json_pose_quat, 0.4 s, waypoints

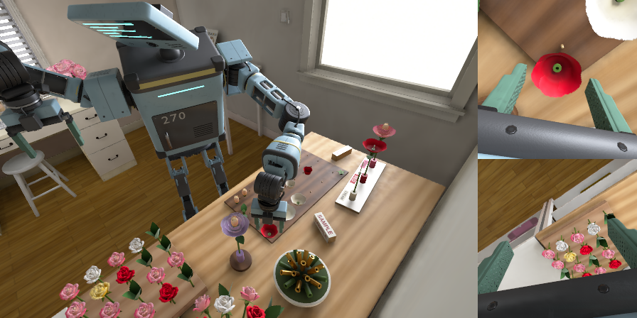R 320 -383 431, 0 0 -100, 0 100 0, 110. L 559 140 53, 0 0 -100, 57 82 0, 69. Base. Camera 1011 -84 780, -74 23 -63, 37 93 -9
{"right": {"position": [0.320, -0.383, 0.431], "rotation": [0.001, 0.000, -1.000, 0.000], "gripper": 0.110}, "left": {"position": [0.559, 0.140, 0.053], "rotation": [0.001, 0.297, 0.955, 0.001], "gripper": 0.069}, "base": [0.000, 0.000, 0.000]}

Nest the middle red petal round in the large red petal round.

{"right": {"position": [0.320, -0.382, 0.432]}, "left": {"position": [0.559, 0.140, 0.041], "rotation": [0.002, 0.297, 0.955, 0.000]}}
